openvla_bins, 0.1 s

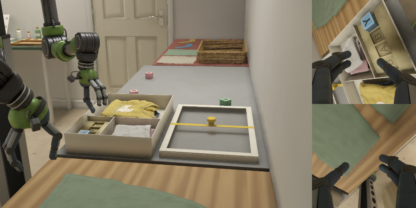R -289 132 873, 3 95 32, -83 20 -52, 65, tips 0 -41 145, 12 40 147, -12 40 147. L -219 5 1341, 33 92 -19, -57 36 74, 55, tips 0 37 145, 12 -35 146, -12 -36 146. Base. Camera 560, -3 -95 -32

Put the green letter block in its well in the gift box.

134 127 132 128 128 128 129 128 128 128 128 127 128 128 127 128 130 125 134 134 140 124 113 128 128 128 128 128 128 128 128 128 128 128 128
